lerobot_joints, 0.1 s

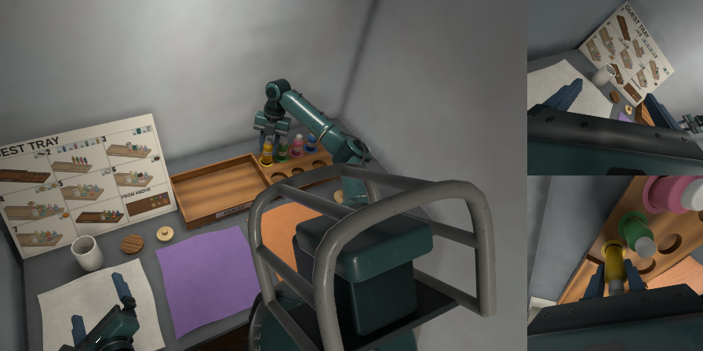R joints 52 66 -34 63 79 -107 64, 442 -544 86, -6 21 -98, -96 -29 0, 33. L joints 2 22 -15 139 19 -56 42, 460 121 160, 87 -43 -23, -25 -81 53, 110. Torso joints 336. Base. Camera 64 221 903, 30 -60 -74, -85 -52 8
{"right_j1.pos": 52.4, "right_j2.pos": 65.7, "right_j3.pos": -34.3, "right_j4.pos": 62.8, "right_j5.pos": 78.9, "right_j6.pos": -106.7, "right_j7.pos": 63.8, "right_grip.pos": 30, "left_j1.pos": 2.4, "left_j2.pos": 22.1, "left_j3.pos": -14.8, "left_j4.pos": 139.0, "left_j5.pos": 18.5, "left_j6.pos": -55.7, "left_j7.pos": 41.9, "left_grip.pos": 100, "t1.pos": 336.1, "forward.pos": 0.0, "left.pos": 0.0, "turn_left.pos": 0.0}

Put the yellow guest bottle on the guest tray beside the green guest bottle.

{"right_j1.pos": 51.5, "right_j2.pos": 65.6, "right_j3.pos": -34.3, "right_j4.pos": 62.8, "right_j5.pos": 79.0, "right_j6.pos": -105.9, "right_j7.pos": 63.7, "right_grip.pos": 27, "left_j1.pos": 2.4, "left_j2.pos": 22.1, "left_j3.pos": -14.8, "left_j4.pos": 139.0, "left_j5.pos": 18.5, "left_j6.pos": -55.7, "left_j7.pos": 41.9, "left_grip.pos": 100, "t1.pos": 336.1, "forward.pos": 0.0, "left.pos": 0.0, "turn_left.pos": 0.0}
